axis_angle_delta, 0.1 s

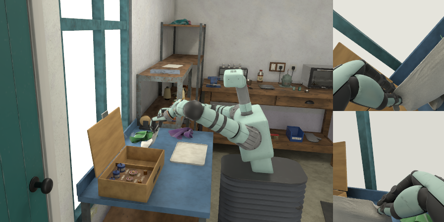R 613 -171 176, 15 82 -55, 96 0 27, 0, tips 12 34 105, 18 39 104, 6 39 106. L 613 57 175, 27 5 -96, -96 0 -27, 0, tips 15 -30 106, 18 -40 105, 3 -35 104. Base. Camera 290 1589 758, 16 -95 -28, -98 -17 3

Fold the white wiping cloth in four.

right position: -1.5 0.0 -1.2; rotation: 0.06 0.94 0.33 1.1; thumb: 0.3 2.3 -1.1; index: -0.3 -1.2 -0.6; middle: -0.2 -0.8 -0.5
left position: -1.5 0.1 -1.2; rotation: 0.70 0.68 0.22 2.3; thumb: 0.0 -2.6 -1.1; index: -0.2 1.4 -0.7; middle: 0.1 0.4 -0.3
base: 0.0 0.0 0.0
